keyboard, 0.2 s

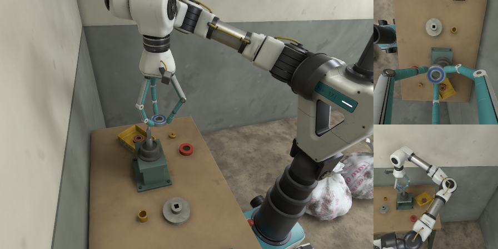R -55 389 494, 1 100 0, -98 1 18, 40, tips 0 -26 198, 23 14 199, -23 14 199. Camera 648, 4 63 77, 100 -6 0

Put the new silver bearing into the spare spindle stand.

> a14 f13 w5 x15
